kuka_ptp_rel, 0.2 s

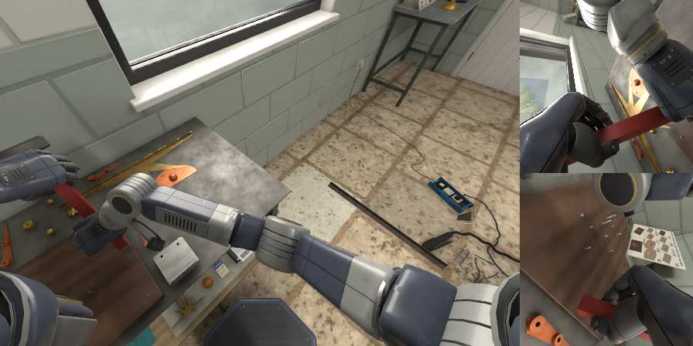R joints -47 55 -35 51 52 -58 -76, 304 387 83, 35 36 -87, -71 70 0, 13, tips 19 22 125, 16 55 126, 6 45 63, -10 43 56, -22 42 51. L joints 85 39 -28 121 65 -105 -68, 367 438 235, 41 42 -81, -71 71 0, 20, tips 16 -28 125, 21 -63 126, 4 -63 125, -12 -63 121, -28 -62 109. Torso joints 569. Base. Head 0 53. Camera 107 3 623, 60 0 -80, 0 -100 0

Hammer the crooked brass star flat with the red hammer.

R: PTP_REL {A1 -0.06, A2 0.05, A3 -0.03, A4 -0.05, A5 -0.15, A6 0.05, A7 0.21}
R: GRIP(0.0)
R: SET_thumb({thumb_x -1.3, thumb_y -0.3, thumb_z 0.2})
L: PTP_REL {A1 0.19, A2 -0.31, A3 0.15, A4 0.41, A5 0.09, A6 0.05, A7 -0.26}
L: GRIP(20.5)
L: SET_thumb({thumb_x -1.0, thumb_y 19.4, thumb_z 5.7})
L: SET_index({index_x 0.3, index_y -10.2, index_z 2.7})
L: SET_middle({middle_x -0.1, middle_y -5.8, middle_z 1.3})
L: SET_ring({ring_x -0.1, ring_y -3.3, ring_z 0.4})
L: SET_little({little_x 0.2, little_y -2.6, little_z 0.2})
